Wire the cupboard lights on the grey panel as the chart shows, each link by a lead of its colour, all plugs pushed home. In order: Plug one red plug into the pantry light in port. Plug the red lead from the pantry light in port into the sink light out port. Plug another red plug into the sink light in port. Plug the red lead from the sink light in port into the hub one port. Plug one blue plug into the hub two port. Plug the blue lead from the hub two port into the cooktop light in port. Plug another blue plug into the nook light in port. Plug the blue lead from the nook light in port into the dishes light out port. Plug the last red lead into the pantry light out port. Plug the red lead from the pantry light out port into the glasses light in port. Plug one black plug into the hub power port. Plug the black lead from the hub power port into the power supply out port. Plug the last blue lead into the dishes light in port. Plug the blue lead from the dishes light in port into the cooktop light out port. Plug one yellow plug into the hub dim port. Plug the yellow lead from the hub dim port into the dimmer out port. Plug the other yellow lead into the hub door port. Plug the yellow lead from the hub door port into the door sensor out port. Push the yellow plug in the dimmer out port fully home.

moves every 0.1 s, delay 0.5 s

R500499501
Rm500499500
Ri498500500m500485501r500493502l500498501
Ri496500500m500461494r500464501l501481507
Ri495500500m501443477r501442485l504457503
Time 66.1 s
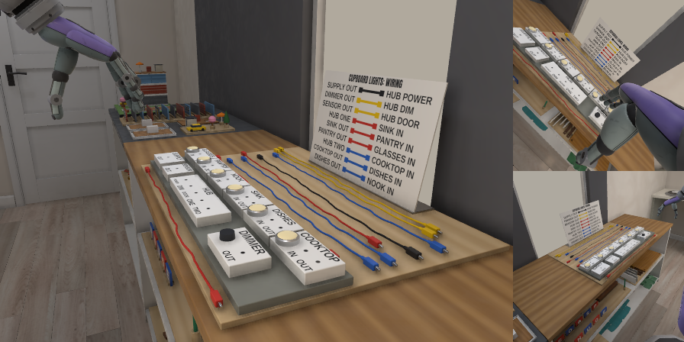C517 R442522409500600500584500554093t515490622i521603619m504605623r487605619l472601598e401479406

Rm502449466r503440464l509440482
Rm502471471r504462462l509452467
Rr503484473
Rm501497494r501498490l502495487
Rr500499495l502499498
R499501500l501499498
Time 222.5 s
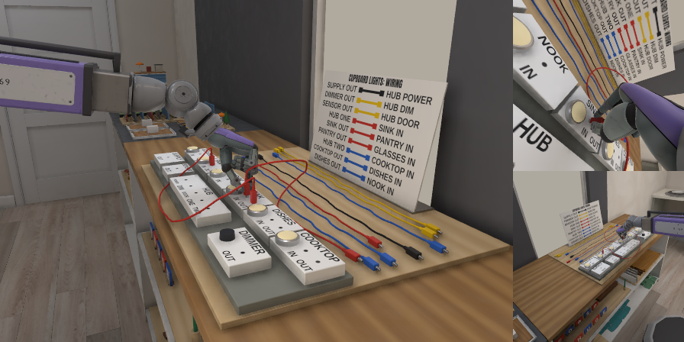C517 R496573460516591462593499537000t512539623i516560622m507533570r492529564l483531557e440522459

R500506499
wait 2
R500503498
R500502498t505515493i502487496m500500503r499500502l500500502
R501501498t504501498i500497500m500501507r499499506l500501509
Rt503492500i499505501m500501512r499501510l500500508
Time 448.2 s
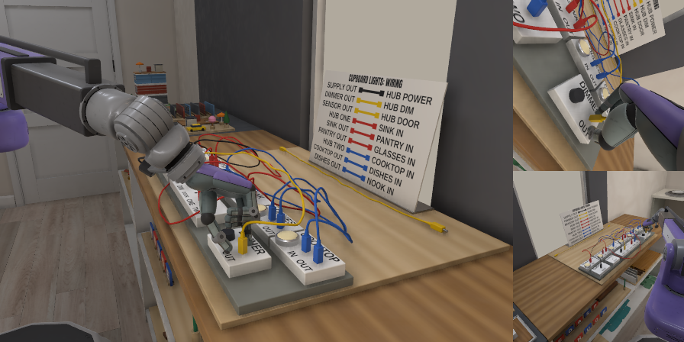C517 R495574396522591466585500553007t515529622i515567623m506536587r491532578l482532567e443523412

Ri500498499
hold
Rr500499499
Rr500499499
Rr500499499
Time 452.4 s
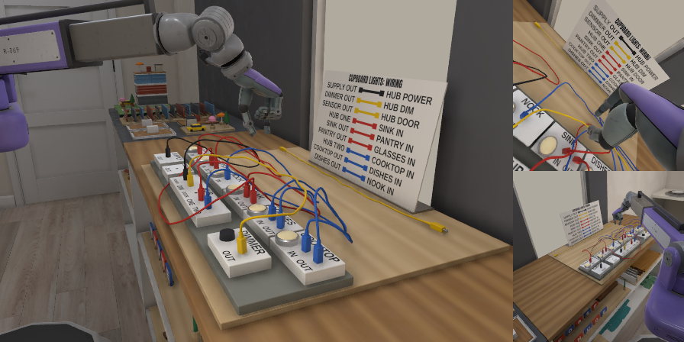C517 R506543474497600497588504547006t515530622i515565623m506536587r491531578l481532570e461494467

R510512563510501506500
R511513563510501506500
R511514562509502505500
R510515561509502505500
R510517561509502505500
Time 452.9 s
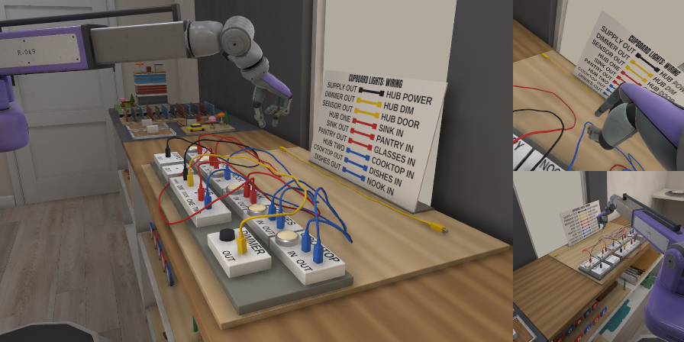C517 R512547507487598513589506545006t515530622i515565623m506536587r491531578l481532570e470498488

R511519560509502505500
R510520560509501505500
R510521559509501505500
R510523558509502504500
R510525558509502504500
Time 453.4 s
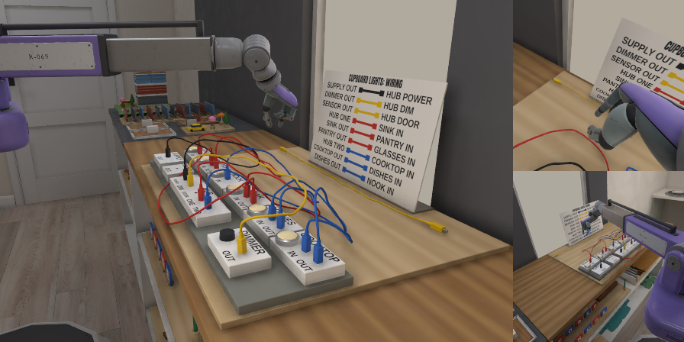C517 R518554539478593528590508543006t515530622i515565623m506536587r491531578l481532570e480506509

R509527555509501504500
R508528550508501504500
R506529540506501503500
R505526528504501502500
R503519513
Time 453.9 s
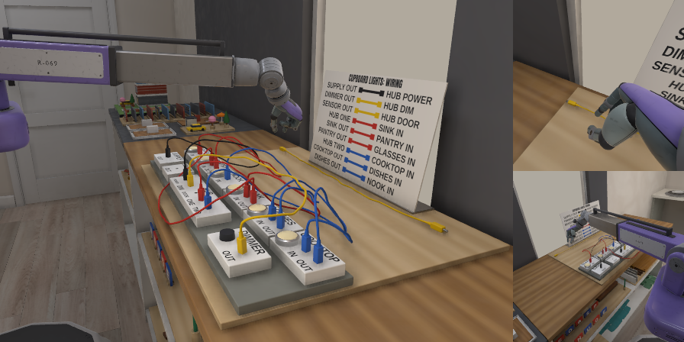C517 R523566570470586542590510543006t515530622i515565623m506536587r491531578l481532570e489519531

R500510503
R499504499
hold
hold
hold
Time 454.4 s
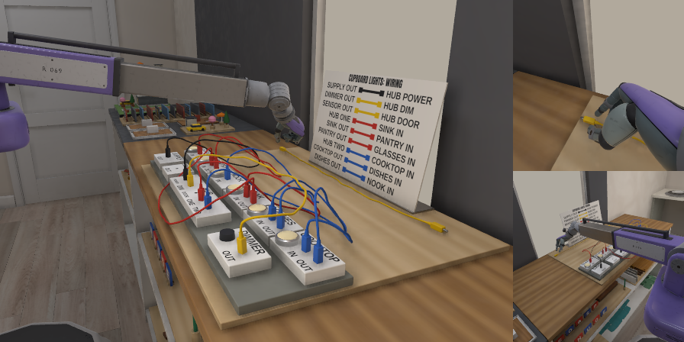C517 R526579589466580550590511543006t515530622i515565623m506536587r491531578l481532570e495533544

hold
hold
R499498498
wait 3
R500501502501500500500
R500502506
R501503508
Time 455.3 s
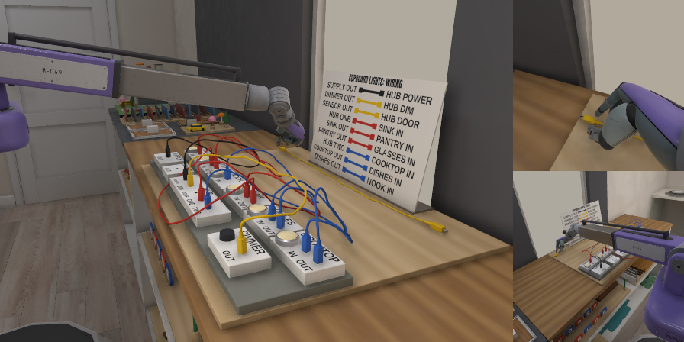C517 R526580588467580550590511543006t515530622i515565623m506536587r491531578l481532570e495535543

R501504507
R500505504
R499506501
R499507499
R500507499t500501501i500498500
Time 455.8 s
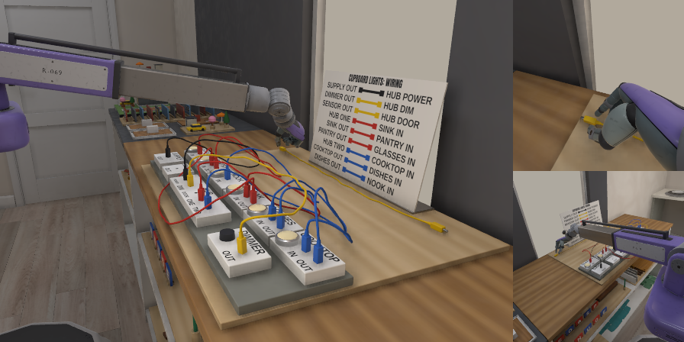C517 R526581590466579551590511543006t515530622i515565623m506536587r491531578l481532570e495536545

R500504499t500505500i501495499
R499502500t500505500
Rt500505500
Rt500504500i500503500
Rt500504500i499503501
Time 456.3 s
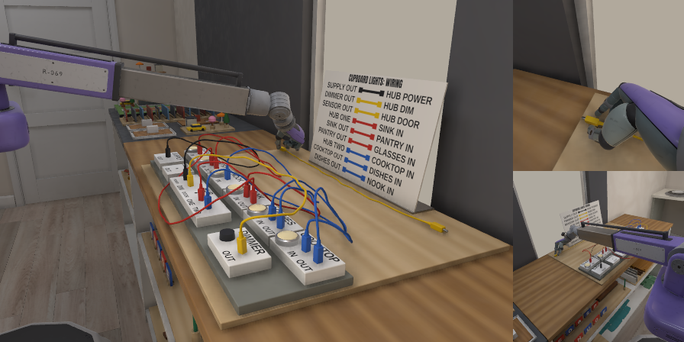C517 R527584592466579551590511543006t515530622i515565623m506536587r491531578l481532570e495539546

Rt500499500i499504501
Rt500502499i499506501
R500500499t501509497i500499500m500499497r500499497l501499498
Rt501515494i501493498m500498496r500499496l502499496
Rt501515494i501491497m500498496r500499496
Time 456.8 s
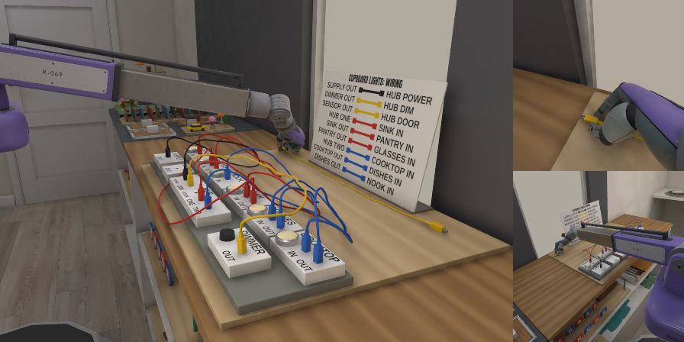C517 R527585592467579551590511543000t515536622i516561622m506536587r491531578l481532570e495540546

Rt501517494i502487496m501498496r500499496l502500496
Ri502486497m501498496r500499496l502500496
Ri502487497m500498496r500499496l501499496
Rm500498496r500499496l501499496
Ri502486496m500498496r500499496l500499496
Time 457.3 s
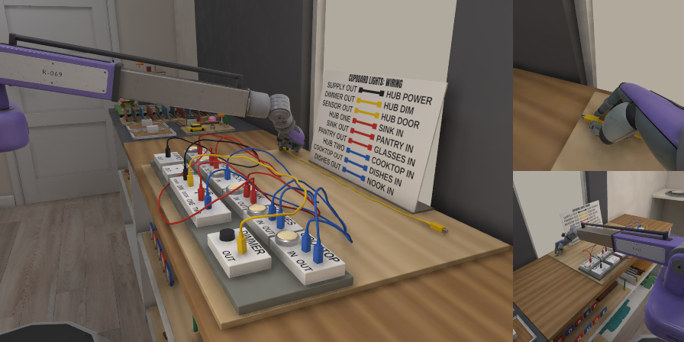C517 R527585592467579551590510543000t515540621i516562622m506535584r491530575l482531567e495540546

R499496500i502487496m500499496r500499496
R498489499m500499496r500499496l500500498
R496477495499499499500t501514495i501489497m501499496r500500496l501501498
R493464487497497498500t501508497i500494498m501499496r500500496
R489456476493494495500t501506498i500495499m501499496
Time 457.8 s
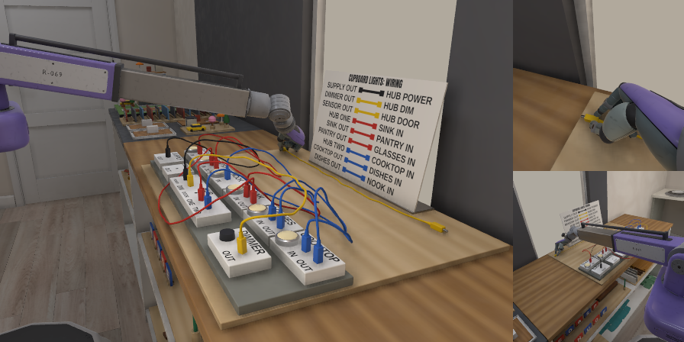C517 R527585591467579551590510543000t515539622i516561622m506534581r491529570l483530560e496540546

R482457463488490493500t501508497i501493498m500499496r500501498l500500501
R478463455486487490500t501509497i502490498m500499496r500501498l500500501
R475467451485486489500t501511496i502488498m500499496
R475470450486485488500t501513495i502487497m500499496r500500497
R474472449486485487500t502514494i502486496m500500496
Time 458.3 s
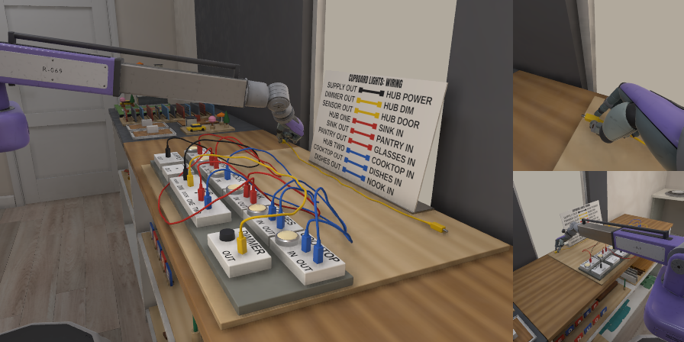C517 R524573587467583546588510546000t515540622i516563622m507533577r492528566l484531557e493527543

R474473448487485486500t502515494i502485496
R473475449487485486500
R473478448488485486500
R473480448489485485500
R473482448489484484500
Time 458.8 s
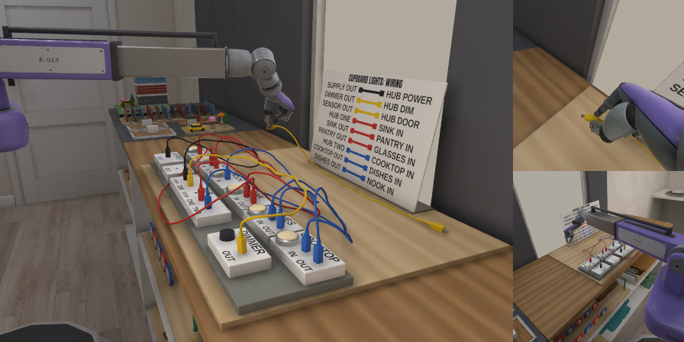C517 R513557562478596517577506563000t515540622i516562622m507533572r492529564l483531557e479508529

R472483448490484483500
R472485448491485483500
R473488448492485483500
R473490448493485483500
R474492449494485483500
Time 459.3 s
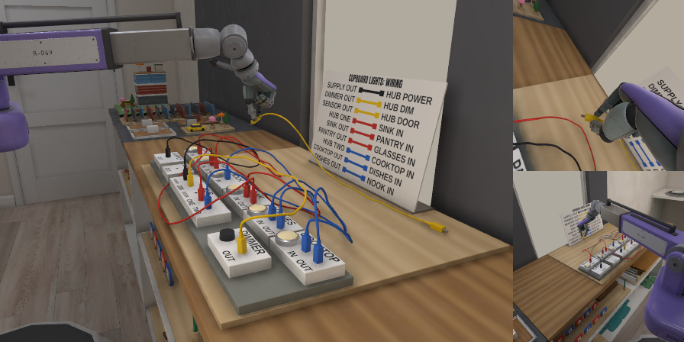C517 R500547535503600495560502580000t515541622i516562622m507533570r492529564l483531557e460497512

R474495449495485483500
R474498448496485483500
R475500449496486483500
R475501448497486482500
R476502450498486483500
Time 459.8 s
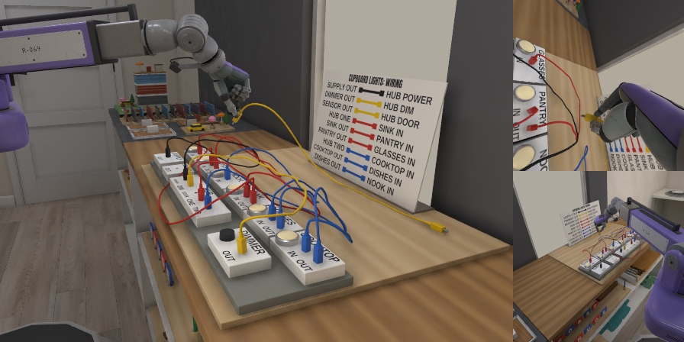C517 R488540509535593487538498593000t515541622i516562622m507533570r492529564l483531557e438495492

R476503450499486483500
R477507451500486483500
R478514452501486484500
R483528462501489488500
R491546479500495493500
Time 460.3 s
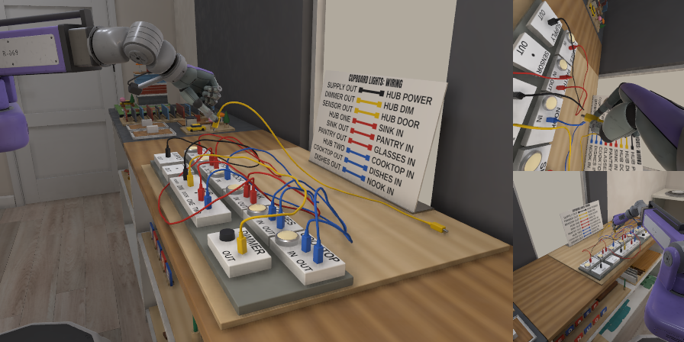C517 R476540484565576495512496599000t515541622i516562622m507533570r492529564l483531557e420501468

R498555494
R500551500
R500539501
R499523501
R499510500
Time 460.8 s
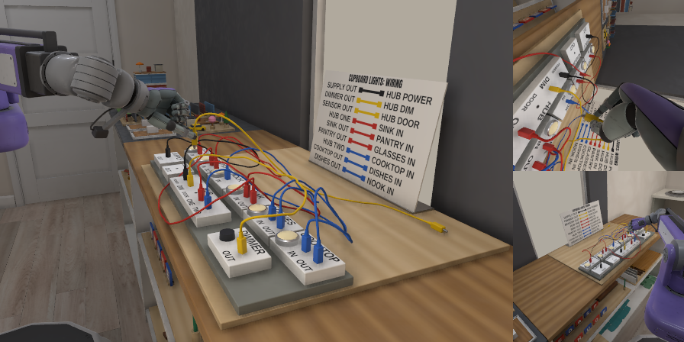C517 R467550464581558510491495599000t515541622i516562622m507533570r492529564l483531557e411517446

R500502500500500501500t502513495i502487497
R500500500t502508497i501492498l501500500
Rt501506498i500495499l501500501
Rm500500501r500501499l501500502
hold
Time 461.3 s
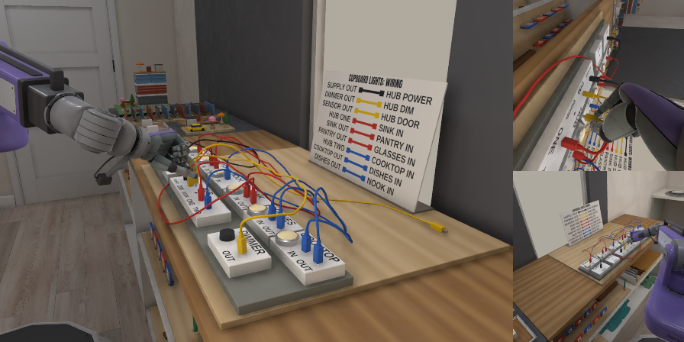C517 R467567464581558510491495600000t515541622i516562622m507533570r492529564l483531557e411530446

Rm500500502
R500500501
hold
R500500501
hold
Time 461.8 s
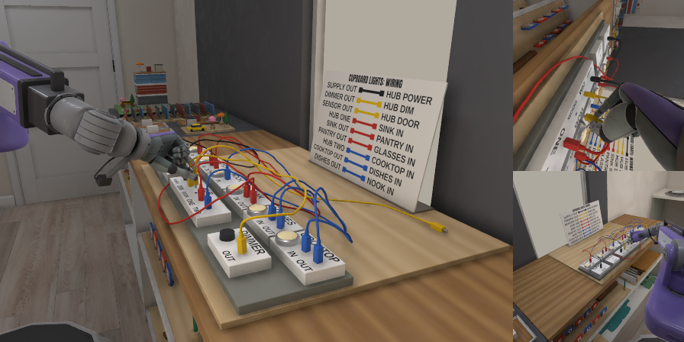C517 R467567464580559510491495599000t515539622i516562622m507533572r492529565l483531557e412530446

hold
R500502500t501508497i501494499r499500499
R499505500m500500499
R499506500
R499505500r500500498
R500505500
R500505500
hold
R500502501499500502500t502509496i501492498m500500499l501500500
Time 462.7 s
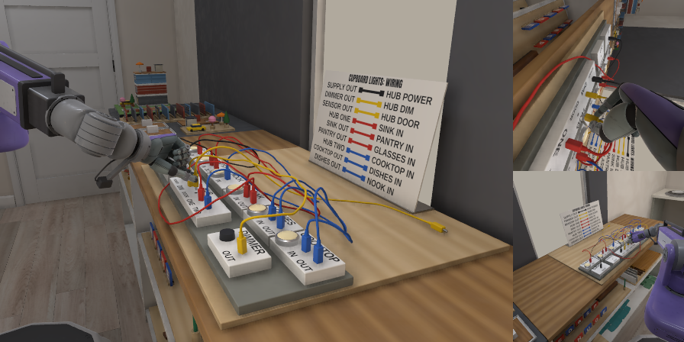C517 R467569464580559510491495599000t516539622i516562622m507533572r492529565l483531557e411532446

R501501501498499509500t502511496i501490498
R503499502497499517500t503512495i502487497
R504498502495499524500t503513495i502485496
R504497502494499527500t504515493i503483495
R504498501494499527500t504517492i503482494
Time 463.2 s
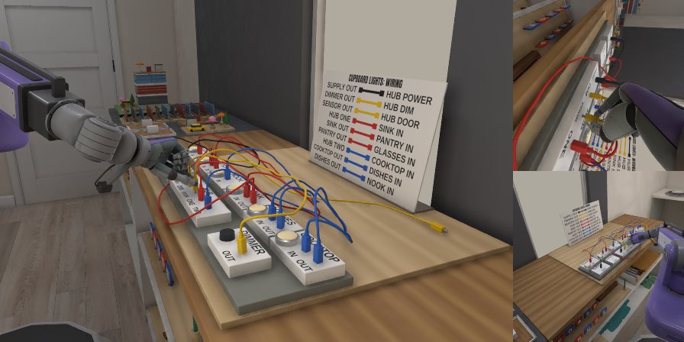C517 R467571464580559510491495600000t515540622i516563622m507533571r492529565l483531557e412533446

R504499501496499523500
R503499500497500515500t504515494i502484496m500500499
Rt503519492
hold
Rt503521491i503481494
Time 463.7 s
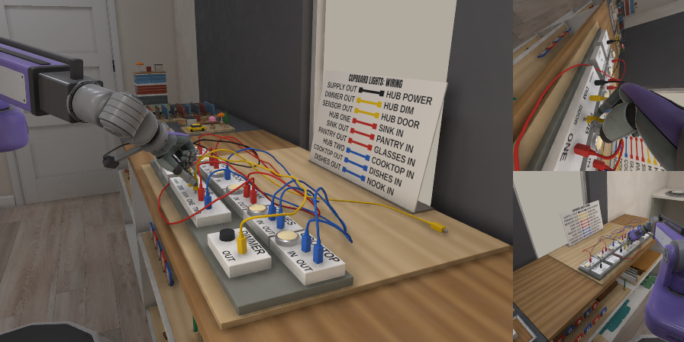C517 R467571465552585506490499600000t514541621i516562622m507533571r492529565l483531557e426523447

hold
R499502500t503522490i503480494
R499503500
R500505499
R501506499
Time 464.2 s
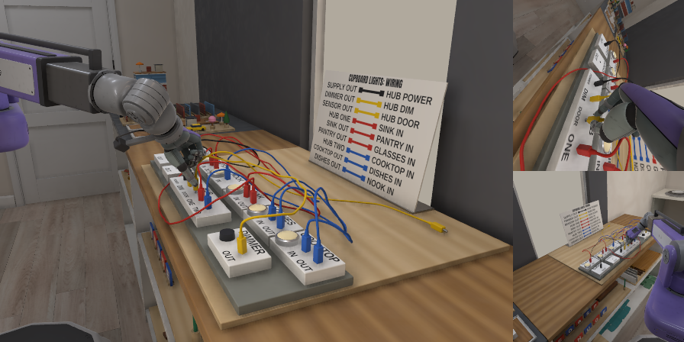C517 R468571465540591504491500600000t514541622i516562622m507533570r492529565l483531557e432520448

R501507499
R501507499
R501508499500500500500
R502508499
R502509499
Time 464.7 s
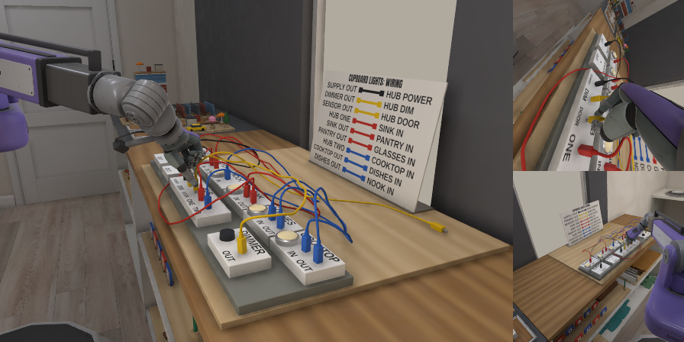C517 R467572465540591504490500600000t513543621i515564622m507533570r492529565l483531557e432521448

R502507500
hold
hold
hold
R502504500t506520491l500500501
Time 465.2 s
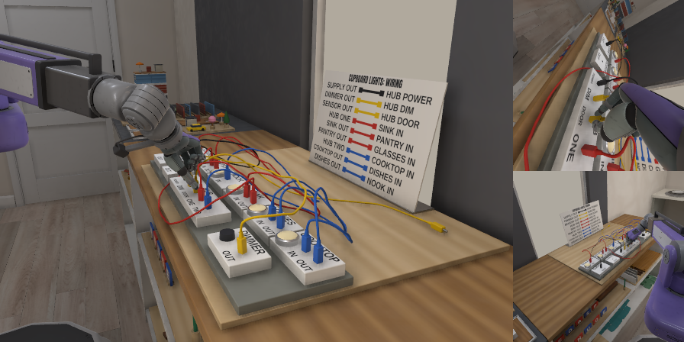C517 R467573464541591504490500600000t512543621i515564622m507533570r492529565l483531557e432523447

R502503500t505511495i502485496m500500504r499500502l500500502
R502502500t504497499i501495499m500501505r499500503l500501509
R502501500t503488501i500501500m500500512r499502508l500500510
Rt503487501i500502500m499503513r500501507l499501511
Rt502489501i500502500r500501505
R500499500t500496500r500502506l500502505
Rm500501502r499502506
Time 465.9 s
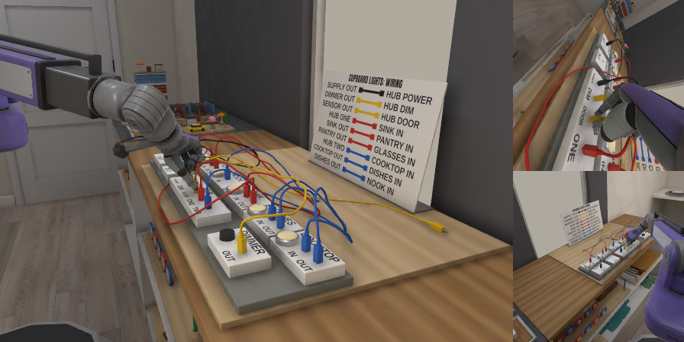C517 R467573464541591504490500600000t512542621i516564622m507533572r492529566l483531558e432523447

Ri499500500r499502506
hold
hold
Ri500499500r500501500
R499497500r500500499
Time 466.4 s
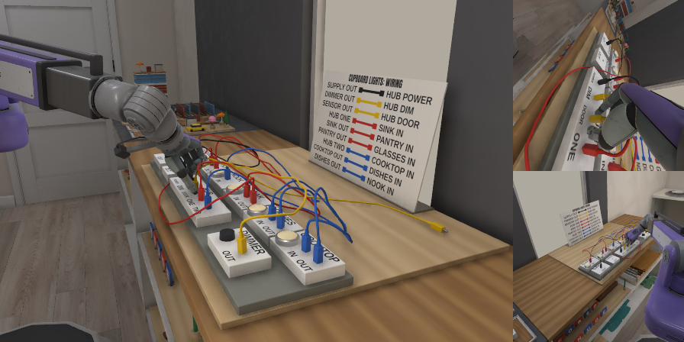C517 R468574464540591504490500600007t515529622i516566622m506536585r492531577l481532570e432523447

R497492500
R494481500i500499500r501499498
R491467500
R490457500r500499498
R494456500
R498464500
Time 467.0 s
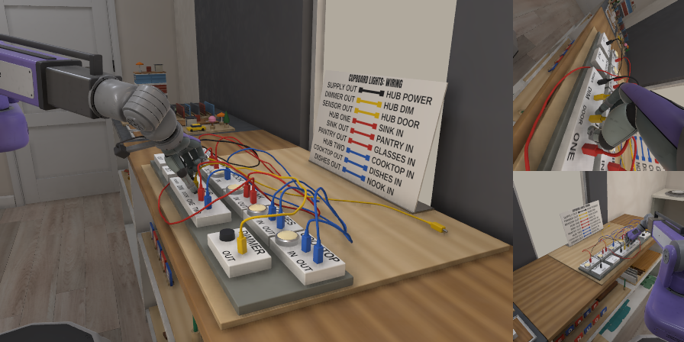C517 R467573464541591504490500600007t515529622i515567623m506536586r491533581l482533571e431522447

R500476500
R500488500
hold
hold
R500499500
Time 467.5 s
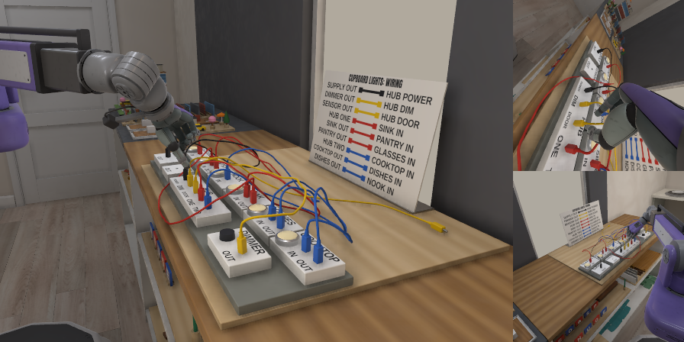C517 R464555464541591504491500600007t515529622i515566623m506536586r491532579l482533570e428506448

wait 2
B500498500
B499492500
B497485500
B495478500
B494471500
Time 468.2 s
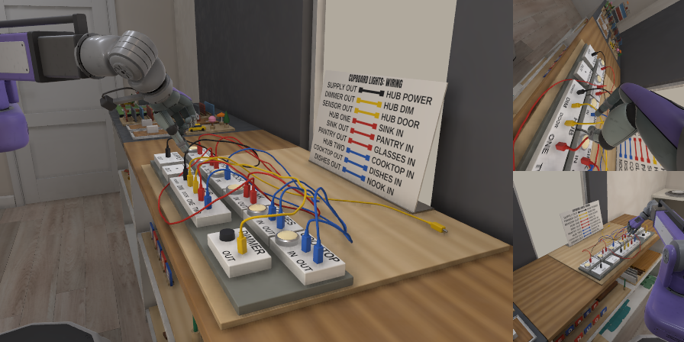C517 R464551464540591504490500600007t515529622i515566623m506536586r491531579l482533570e428504447

B493464500
B492458500
B491452500
B490447500
B489442500
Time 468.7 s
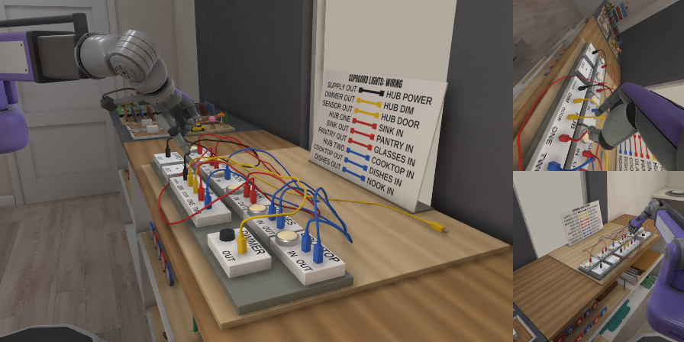C517 R467551457541591504490500600007t515529622i515566623m506536586r491531579l482533570e431504439

B489439500
B488435501
B487433501
B486430500
B486428500
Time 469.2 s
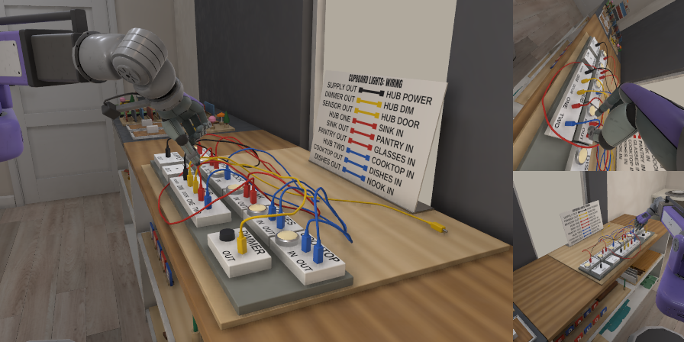C517 R475551435540591504490500600007t515529622i515566623m506536586r491531579l482533570e441504416

B487429500
B487428500
B487428500
B487431500
B487434500
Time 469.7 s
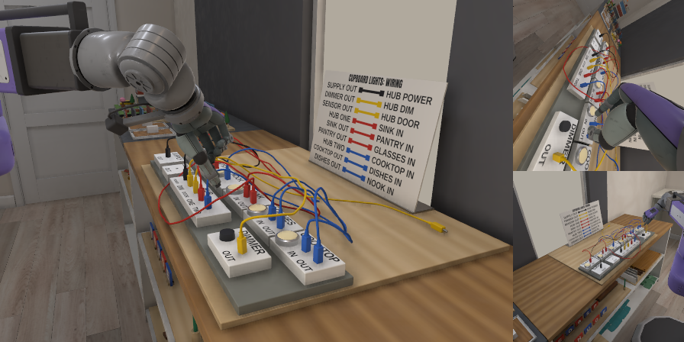C517 R488551402540591504490500600007t515529622i515566623m506536586r491531579l482533570e454504383

B487436500
B489440500
B490444500
B490448500
B491455501
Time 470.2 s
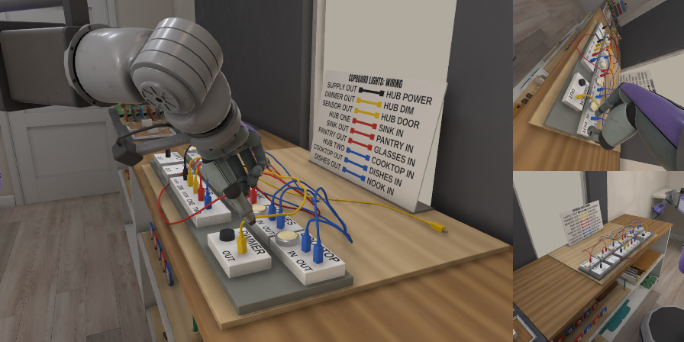C517 R502551368540591504490500600007t515529622i515566623m506536586r491531579l482533570e468504349

R499499502 B492460501
B494467500
B495473500
B496479500
B497487500
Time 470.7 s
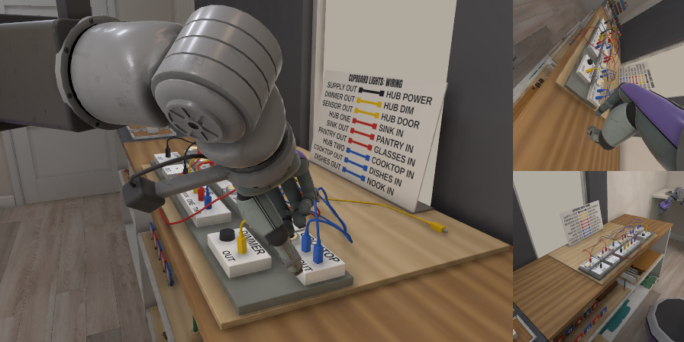C517 R513551341540591504490500600007t515529622i515566623m506536586r491531579l482533570e478504322

B499494500
hold
hold
hold
hold
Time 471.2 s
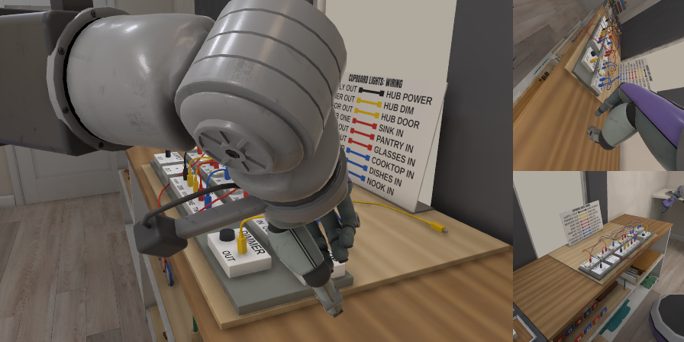C517 R519551327540591504490500600007t515529622i515566623m506536586r491531579l482533570e483504310

R503498506500502500500
R509496514500505499500
R518495528500509498500
R525494541500513498500
R531495550500516498500
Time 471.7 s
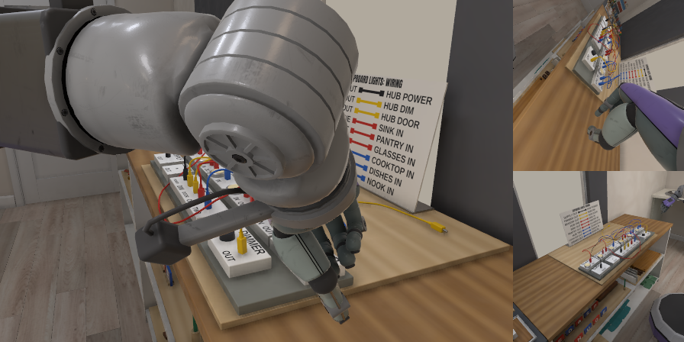C517 R519551326540591504490500600007t515529622i515566623m506536586r491531579l482533570e483504310

R534496553500518497500
R535497556500519496500
R535497556500519496500
R534498555499518496500
R534499554499518496500
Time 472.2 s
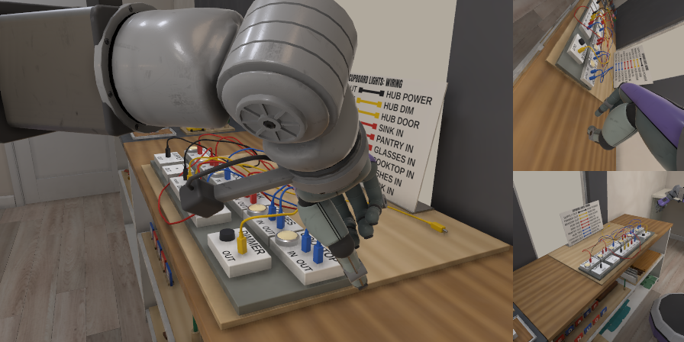C517 R529549341542591496508500600007t515529622i515566623m506536586r491531579l482533570e486502325

R534499554499518496500
R534499554499518496500
R533499551499517497500
R533500551499516497500
R533500550499516497500
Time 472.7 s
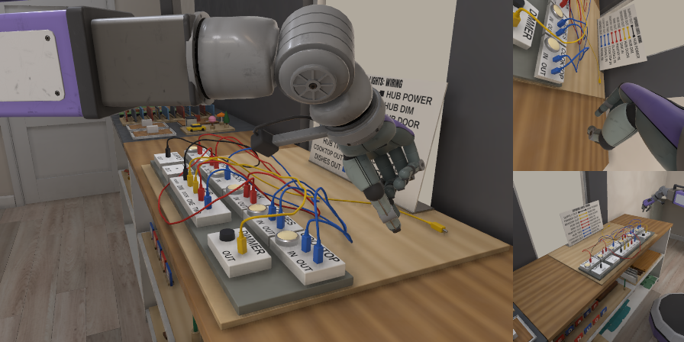C517 R547548368542589481539501592007t515529622i515566623m506536586r491531579l482533570e493502354

R532501550499516497500
R531504548498516497500
R531508548498516497500
R531512547498516497500
R530514545498515498500
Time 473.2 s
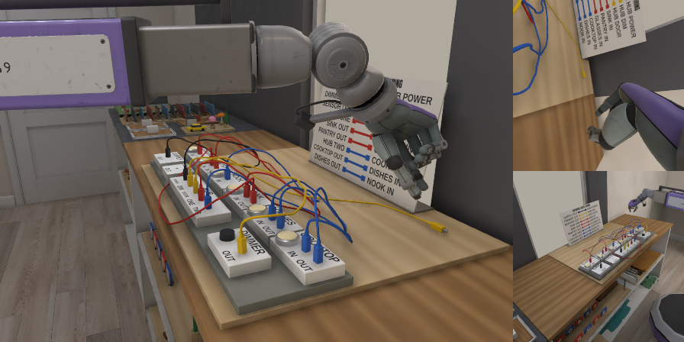C517 R564548393538586467564501576007t515529622i515566623m506536586r491531579l482533570e505503383

R529518544498514498500
R528521542498514498500
R524523535498512498500
R518521527499509498500
R510516515500505499500
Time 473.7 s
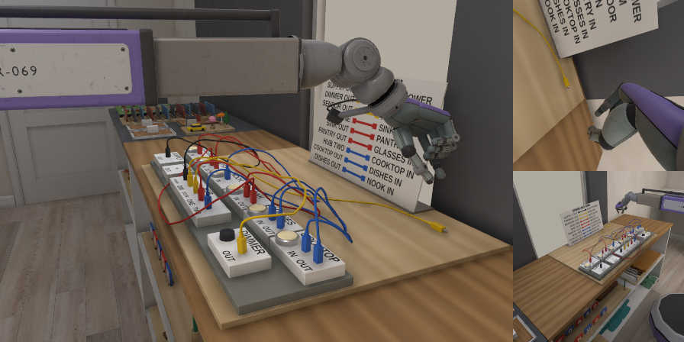C517 R580553416530584455583501556007t515529622i515566623m506536586r491531579l482533570e520508413

R503510505
R500505500
R499501500500500500500
hold
hold
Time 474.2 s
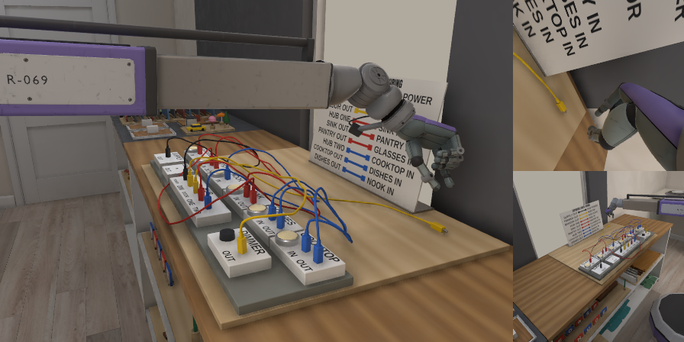C517 R591563432523582448592500540007t515529622i515566623m506536586r491531579l482533570e532518434

hold
hold
hold
R499498497
hold
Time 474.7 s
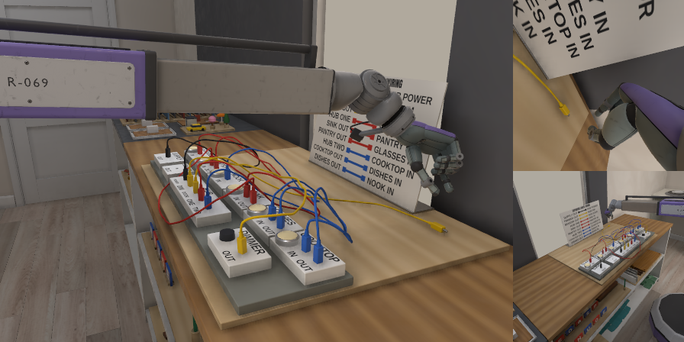C517 R591565432522583448592500539007t515529622i515566623m506536586r491531579l482533570e532519434

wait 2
R500506501
R500512502
R501516503
R501517505
R501517506
R501516507
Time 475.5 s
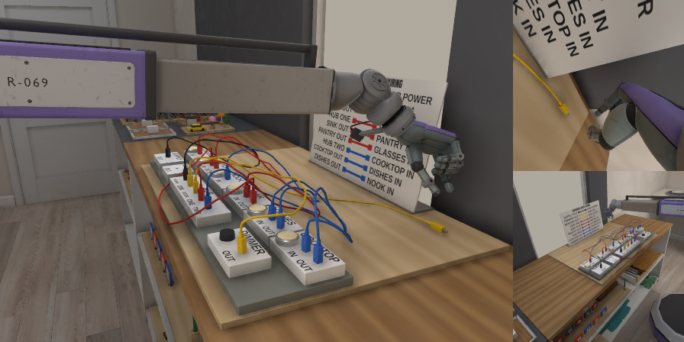C517 R591565432522583448592500539007t515529622i515566623m506536586r491531579l482533570e532519434

R501516506
R501516506
R501516504
R500515503
R500513501
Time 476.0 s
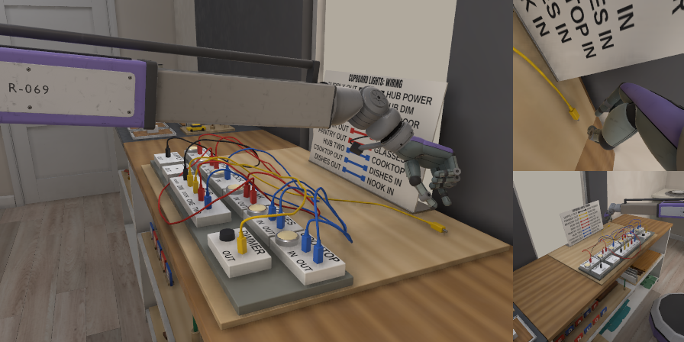C517 R592574435522582448592500539007t515529622i515566623m506536586r491531579l482533570e533527437

R500510500
R500507499
R499506499t500501500i500498500
R499504499t500504500i501495499
R499503499t500504500
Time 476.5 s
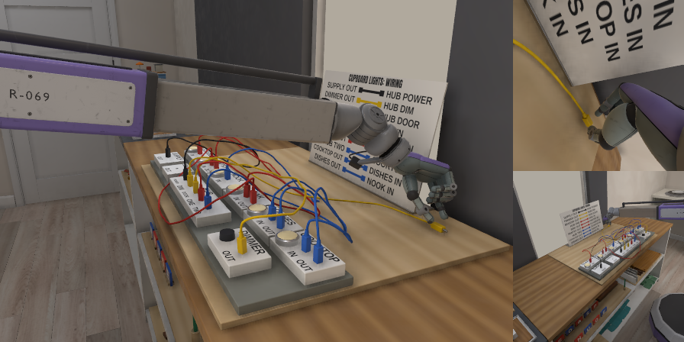C517 R592582437522582448592500539007t515529622i515566623m506536586r491531579l482533570e534534439

Rt500504500i500498500
Rt501505500i499503501
Rt502505500i500502501
Rt502506500i500499500
R501502499500500499500t502507499i501496499
